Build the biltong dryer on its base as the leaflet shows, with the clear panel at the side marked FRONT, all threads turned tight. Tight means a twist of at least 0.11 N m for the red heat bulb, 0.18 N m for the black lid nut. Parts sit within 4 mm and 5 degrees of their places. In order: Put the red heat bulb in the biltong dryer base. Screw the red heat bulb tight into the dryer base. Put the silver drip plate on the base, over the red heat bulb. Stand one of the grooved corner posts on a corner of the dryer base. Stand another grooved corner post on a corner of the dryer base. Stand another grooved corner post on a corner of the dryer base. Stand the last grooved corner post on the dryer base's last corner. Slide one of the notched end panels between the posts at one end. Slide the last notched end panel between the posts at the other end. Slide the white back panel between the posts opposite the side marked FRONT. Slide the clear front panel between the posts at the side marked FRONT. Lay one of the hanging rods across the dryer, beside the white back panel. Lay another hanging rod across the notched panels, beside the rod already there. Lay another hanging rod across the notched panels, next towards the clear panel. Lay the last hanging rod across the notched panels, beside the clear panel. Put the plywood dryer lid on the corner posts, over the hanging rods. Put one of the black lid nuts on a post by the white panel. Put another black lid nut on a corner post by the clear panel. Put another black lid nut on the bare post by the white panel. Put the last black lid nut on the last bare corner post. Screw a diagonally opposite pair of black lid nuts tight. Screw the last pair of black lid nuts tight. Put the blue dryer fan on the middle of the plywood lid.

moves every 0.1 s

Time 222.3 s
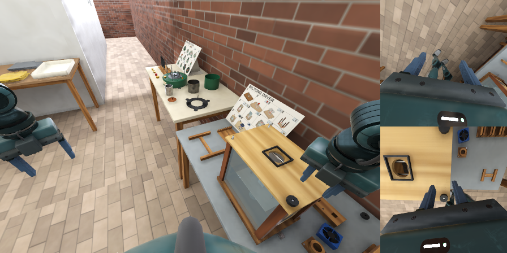C540 R578591297513599510558500419040e634537246 L403591315500600499577500564082e367543249 E500540

R561501507503506493500
R561501507503506493500
R561501507504505494500e499513467
R561500507504505494500e497514472
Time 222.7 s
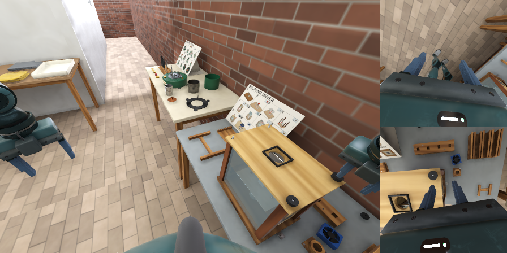C540 R608591300524596513551500414040e635543229 L403591315500600499577501564082e367543249 E500540

R560501507503505493500
R560503508503506493500
R559508507503505494500
R559513507503504494500
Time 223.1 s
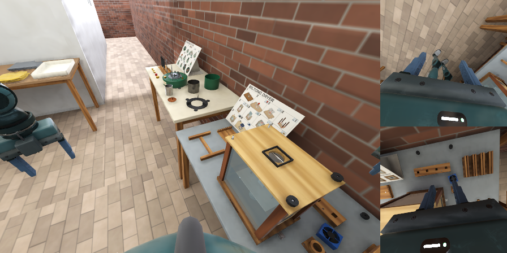C540 R633593303533593515544499410040e634546221 L403591315500600499577501564082e367543249 E500540

R556521507503504495500e499503496
R551528506502504496500e500502501
R546536506e501498506
R539542505501501497500e502495511
